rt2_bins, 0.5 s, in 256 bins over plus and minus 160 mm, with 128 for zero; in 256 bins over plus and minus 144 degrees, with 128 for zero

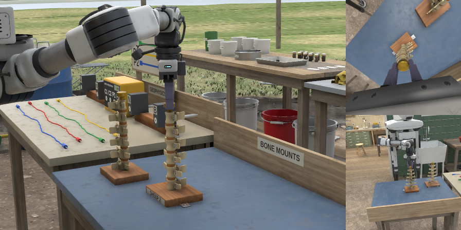R 642 -79 263, 0 0 -100, 54 84 0, 28. Base. Camera -126 -1349 546, 51 83 -21, 85 -53 -3

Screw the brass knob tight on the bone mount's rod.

0 128 128 128 128 128 71 164 128 128 128
